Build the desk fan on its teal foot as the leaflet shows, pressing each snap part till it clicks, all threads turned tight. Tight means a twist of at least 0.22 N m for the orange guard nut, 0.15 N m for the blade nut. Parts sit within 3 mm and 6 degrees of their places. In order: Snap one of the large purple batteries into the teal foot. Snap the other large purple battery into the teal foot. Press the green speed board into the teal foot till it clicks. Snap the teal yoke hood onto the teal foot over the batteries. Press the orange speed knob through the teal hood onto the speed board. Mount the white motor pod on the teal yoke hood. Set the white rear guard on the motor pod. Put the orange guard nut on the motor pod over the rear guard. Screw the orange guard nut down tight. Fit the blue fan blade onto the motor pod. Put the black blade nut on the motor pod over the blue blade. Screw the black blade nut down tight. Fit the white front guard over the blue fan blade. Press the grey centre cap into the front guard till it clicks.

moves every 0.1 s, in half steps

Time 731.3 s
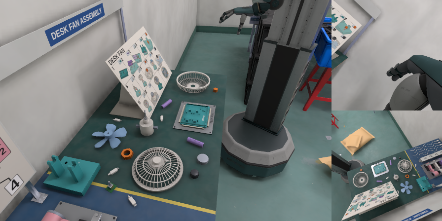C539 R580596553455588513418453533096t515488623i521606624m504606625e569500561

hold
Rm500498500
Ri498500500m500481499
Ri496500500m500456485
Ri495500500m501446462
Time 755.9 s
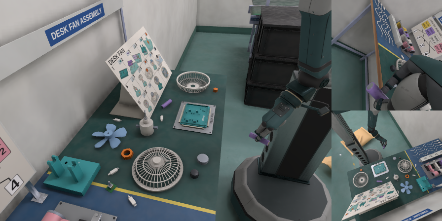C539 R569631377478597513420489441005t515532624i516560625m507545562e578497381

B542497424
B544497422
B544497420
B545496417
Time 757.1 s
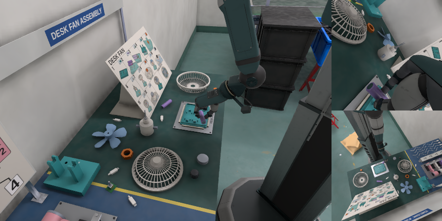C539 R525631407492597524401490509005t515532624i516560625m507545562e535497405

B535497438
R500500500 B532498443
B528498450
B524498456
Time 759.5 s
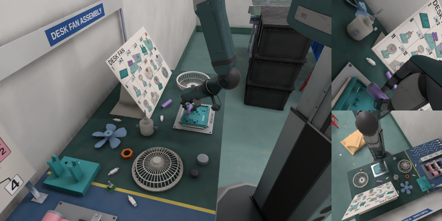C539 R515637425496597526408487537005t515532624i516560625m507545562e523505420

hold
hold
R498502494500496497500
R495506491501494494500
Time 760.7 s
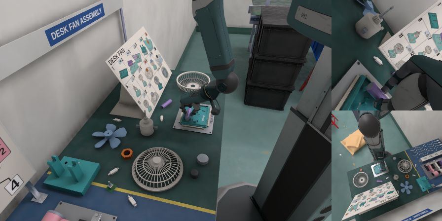C539 R515641424498597526407489534005t515533624i515560626m507545562e523508419

R501500507
R501500507500502500500
R501500504
hold
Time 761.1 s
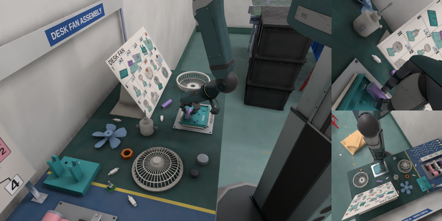C539 R515641425499597526407489536005t516533624i515560626m507545562e523508420

R500502497
R499502496500498500500
R498500494
R499500493500498500500
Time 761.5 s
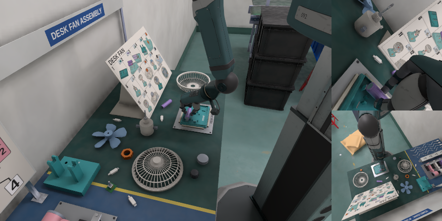C539 R515642424498597526407489535005t515533624i515560626m507545562e523508419

R499500496
hold
R500502500
R501502502500502500500
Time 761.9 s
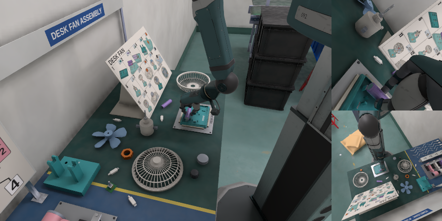C539 R515642424498597526407489534005t515533624i515561626m507545562e523508419

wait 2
Rt501507498i501492498
Rt500503499i500497499
R500500500t500499500i500501500
Rt500497500i500503500
Rt500495500i500505500
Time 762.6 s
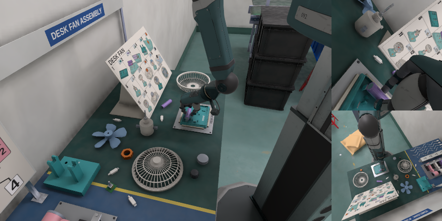C539 R515642424498597526407489535008t515531624i515563626m507545562e523509419

Rt501493500i500507499m500499505
Rt501496500i500504499m500499504
Rt500498500m499499508
R500498500m499499507
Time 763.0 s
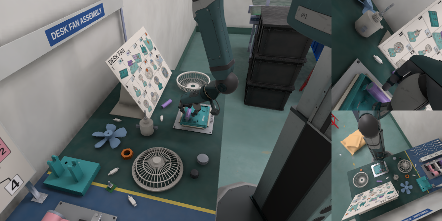C539 R515642424498597526407489535015t515526624i515568625m507544568e523509419

R498492501496500495500m500500502
R498484501492500491500m500500502
R497478503491500489500m500500502
R498478504491500489500
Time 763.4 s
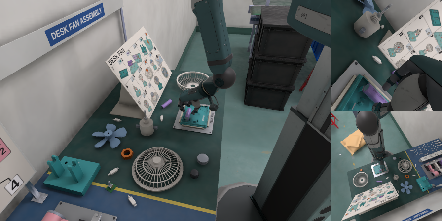C539 R515639424504598522407496535015t515526624i515568625m506543572e523503420

R500486503494500492500m500500502
hold
hold
hold
Rt500505500i500497500
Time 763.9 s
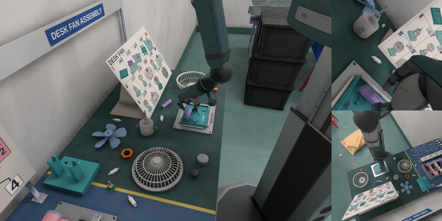C539 R515637425507598519407500536015t515526624i515568625m506543574e523499420

hold
Ri500497500
Rt500504500i500497500
Ri500497500
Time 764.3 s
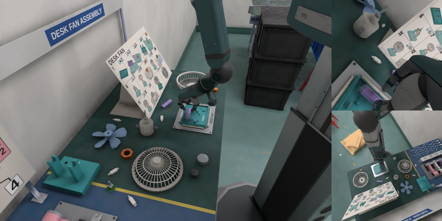C539 R515637425507598519407500536008t515531624i516565625m506543574e523499420

Rt500504500i500497500
Rt500504500i500496500
Rt500504500
Rt500504500i500496500
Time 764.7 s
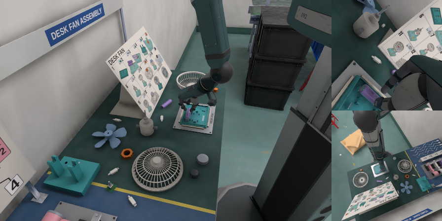C539 R515637425507598519407500536002t515536624i516561625m506543574e523499420

Rt499504500i500496500
Rt499504500i500496500
Rt500504500i501496500
Rt500504500i500496500
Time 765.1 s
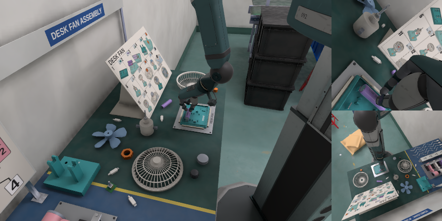C539 R515637425507598519407500536000t515540624i516556625m506543574e523499420

Ri500496500
R500502500t500502500i500495500
R500508500t501505498i501495498
R502514499t502518493i503484493m500500498
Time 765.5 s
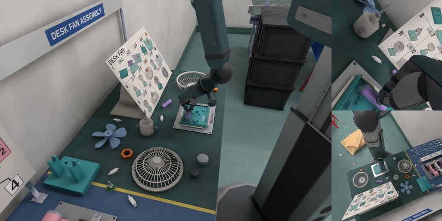C539 R515638425507598519407500536000t515542625i516553626m506543574e523500420

R500516500t501512496i502490496m500500497
R500514500t500505499i500496499m500500497
R500518500t501507498i501494498m500500497
R500522500i501493498
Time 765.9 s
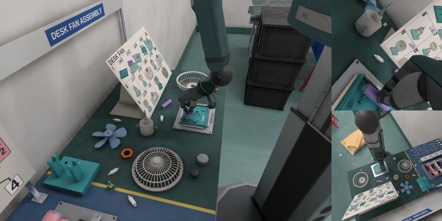C539 R515640424507598519407499536000t514543624i516553626m506543571e523502420

R500524500
R500522500
Rm500500501
R500512500
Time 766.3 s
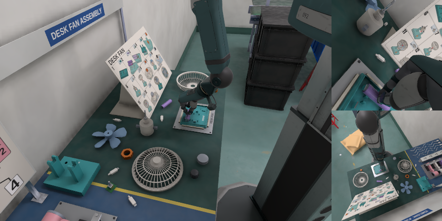C539 R515641424506598520407499536000t514543624i516553626m506543570e523504420

R500502500
R500496500
hold
hold
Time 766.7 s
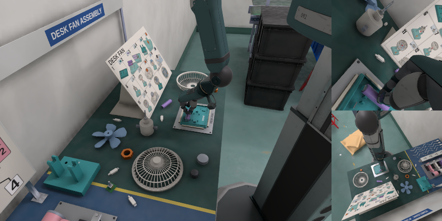C539 R515641424507598519407500536000t514543624i516553626m506543570e523503420

hold
hold
R500470500t501505498i501495498m500500501
R500446500t501495500i500503500m500500502
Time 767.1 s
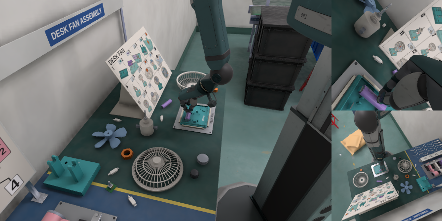C539 R515636424507598519407500536000t514543624i516554626m506543571e523500420

R500460500t501484500i499514500m500500503
Rt501481500i499516500m500500503
Rt500486500
R500500503
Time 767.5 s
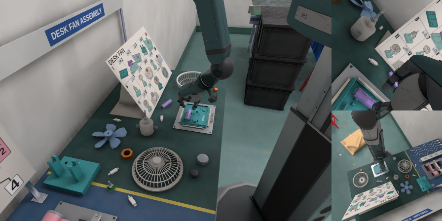C539 R515633424507598519407500536016t515525624i516569626m506543574e523495420

hold
Rt500499500
R497500503t500498500i500502500
R482504519496508501500
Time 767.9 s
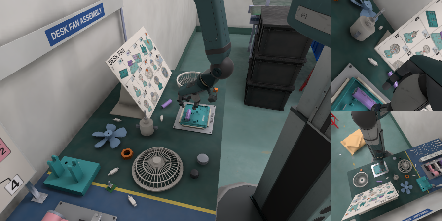C539 R514633425507598519407500536019t515523624i516571626m506543574e523495420

R467506539491516505500
R454510555489522506500
R448512566488526507500
R446510567486526509500
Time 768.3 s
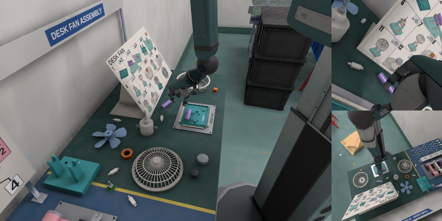C539 R504636437505600509414500552020t515522624i516572626m506543574e525495422

R448508563488524507500
R457508552489520506500
R470506540494514505500
R484504521497508503500
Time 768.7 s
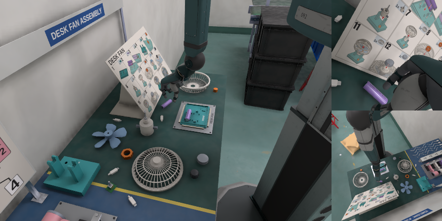C539 R495637447502600501422500562020t515522624i516572626m506543574e526497424

R495500507
hold
hold
R493510508
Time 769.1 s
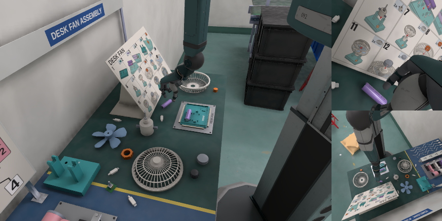C539 R495638447501600501422501563020t515522624i516572626m506543574e526497425

R486518514
R484518515501500502500
R487514513
R492508506
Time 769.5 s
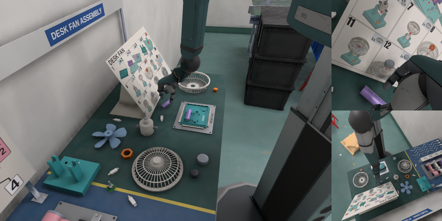C539 R492641450501600501422500563020t515522624i516572626m506543574e527501425

R497502503
hold
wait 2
R500504500
R500510500
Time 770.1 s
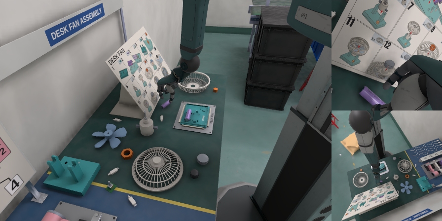C539 R491642450501600502422500563020t515522624i516572626m506543574e527502425

R500512500
R500512500
R500510500
R500510500
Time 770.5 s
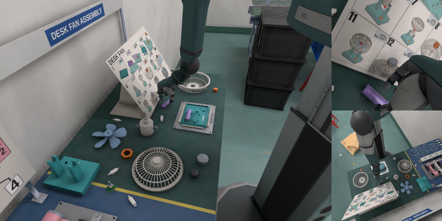C539 R491644450501600502422500563020t515522624i516572626m506543574e527505425

R502512499
R502512499
R500510500
R500510500
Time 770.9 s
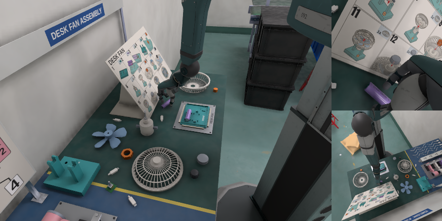C539 R491647450501600502422500563020t515522624i516572626m506543574e527507424

R500506500
R500502500
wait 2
Rt500505500i500494500
hold
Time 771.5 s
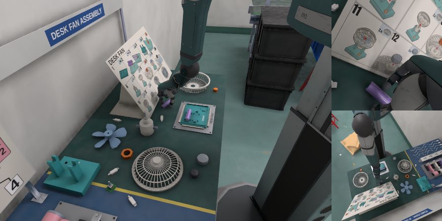C539 R491647450501600502422500563020t515522624i516571626m506543574e527508424

Rt500505500i500494500
Rt500504500i500494500
Rt500504500i500494500
Rt500504500i500493500
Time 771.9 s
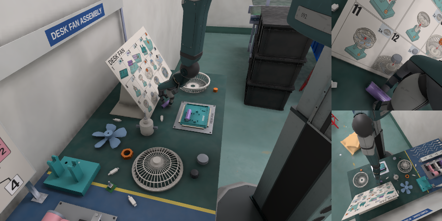C539 R491647450501600502422500563009t515529624i516563626m506543574e527508424

Rt500504500i500499499
Rt500501500i501497499
Rt500504499i501493498m500500499
Rt500505498i501492498m500500497
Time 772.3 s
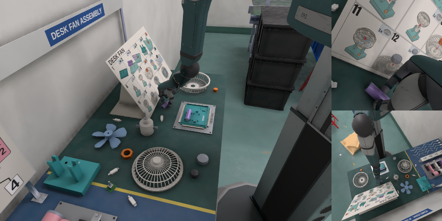C539 R491647450501600502422500563006t515530625i516560626m506543574e527508424

Rt500506498
Rm500500497
R500500500502498499500m500500497
R499500498508484494500m500500497
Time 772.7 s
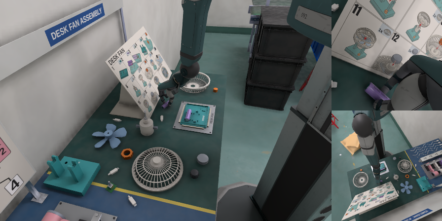C539 R491647450501600502422500562006t515531624i516559625m506543570e527508424

R497500497516472487500
R498500494520466486500m500500497
R498500494521466488500
R499500496522466490500
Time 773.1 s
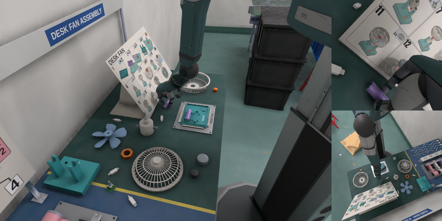C539 R491647450508598517410500543006t515531624i516559625m507544567e526508423

R501500494521470491500
R500500497513482494500
hold
hold
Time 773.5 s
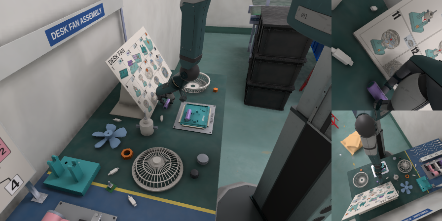C539 R491647450509596528404500529006t515531624i516559625m507544566e525509422

Rt501505499i501495499m500501500
Rt500502499i500497499
Rt500499500i500500499m500499500
Rt500498500i500502500m500499500
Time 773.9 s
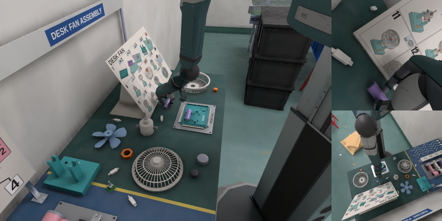C539 R491647450509596528404500529007t515530624i516560625m507544566e525509422

Rt500497500i500504500
hold
Rt500499500i499504500m500500502
Rt500501500
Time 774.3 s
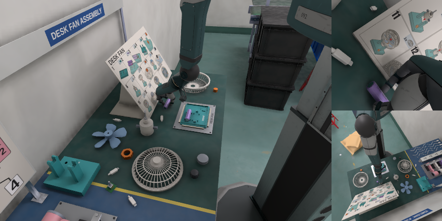C539 R491647450509596528404500529011t515527624i516564625m507543567e525509422

Rt500501500m500500502
Rm500500502
Rm500500502
Rm500500502
Rm500500502
Rm499500502
R503500497m499500502
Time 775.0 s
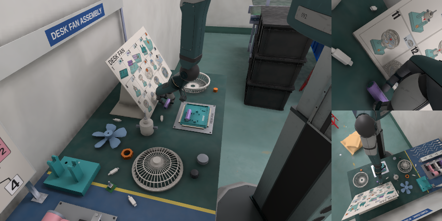C539 R491647450509596528404500529011t515528624i515566625m507543571e525509422

R506500495m500500502
Rm500500502
Rm500501502
hold
hold
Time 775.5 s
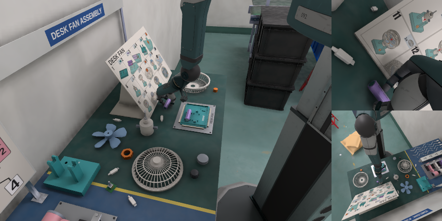C539 R492647449509596528404500529012t515528624i515566625m506543574e525508422

Rt500504500i501495500
hold
Rt500504500i500495500
Rt500504500i499500500
Rt500501500i500498499
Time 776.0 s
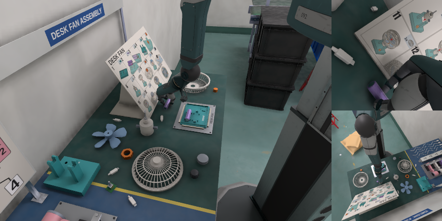C539 R492647449509596528404500529006t515532624i515562626m506544574e525508422

Rt500504499i501493498m500500499
Rt501507498i502489497m500500497
Rt501509497i502489497
Rt501510497m500500497
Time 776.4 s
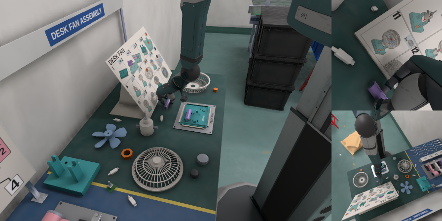C539 R492647449509596528404500529005t515532624i516560625m506544572e525508422

R502500499m500500497
R502496499m500500497
R500482500m500500497
R500468500
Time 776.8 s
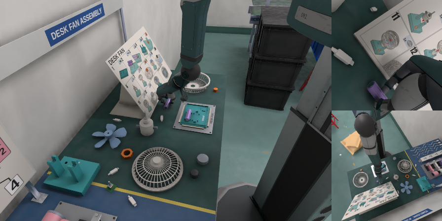C539 R492646449509596528404500529005t515532624i516560625m506544569e525507422

R502460499m500500497
R500462500501500502500
R500476500m500500497
hold
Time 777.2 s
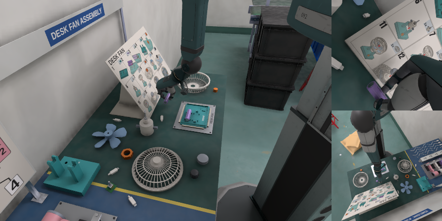C539 R492639449508596528404499529005t515532624i516560625m506544565e525500423

Rt501510497m500501497
hold
R503498497
R517486483
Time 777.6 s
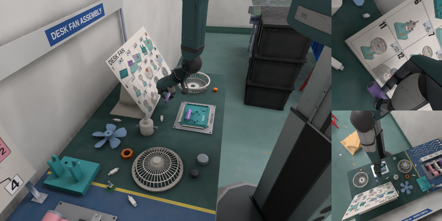C539 R492638449508596528404499529005t515532624i516560625m506545563e525500423

R535478467499500498500
R553476452
R564482443499498498500
R568490437
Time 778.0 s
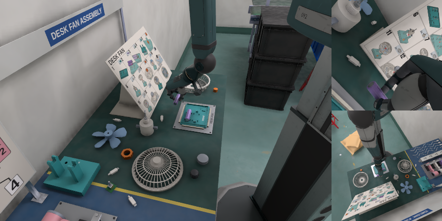C539 R505633438509596528404500529005t515533624i516560625m506545563e524494422

R569500436499498498500
R567508440497498497500
R561514445
R549516455499498498500
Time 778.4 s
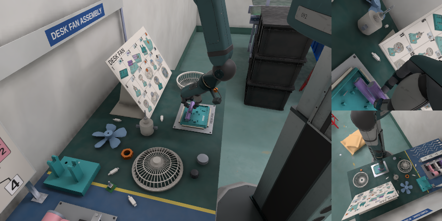C539 R519635425510596527404502528005t515532624i516560625m506545563e524497421

R535514470
R516508485
R506502495
hold
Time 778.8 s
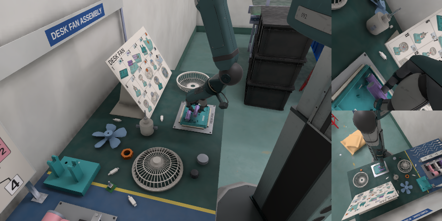C539 R522637422510596527404502527005t515533624i516560625m506545563e523501421

hold
R501504504
R502508506500502500500
R502510506
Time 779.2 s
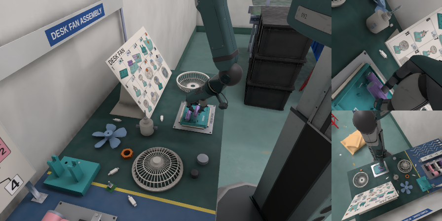C539 R523638423510596527404502528005t515533624i516560625m506545563e524501421

R501510502
R500510500
R500510500
R500510500
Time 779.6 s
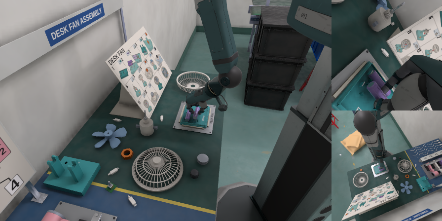C539 R523640423510596527404502528005t515533624i516560625m506545563e524504421

R500510500
R499506496
R498502494500498500500
R499500493
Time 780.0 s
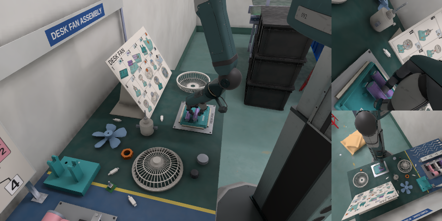C539 R522641423510596527404502527005t515533624i516560625m506545563e524505421

R499500493500498500500
R499502496
hold
R501502502
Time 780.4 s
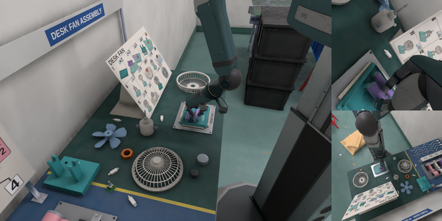C539 R522642422510596527404502526005t515533624i516560625m506545563e524506420

R501500504500502500500
R502500506
R501500507500502500500
hold
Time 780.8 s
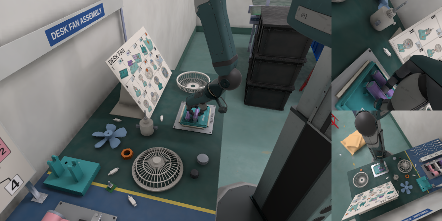C539 R523642423510596527404502528005t516533624i516560625m506545563e524506421

R500500500
R499502498
R500502497500498500500
R499500498
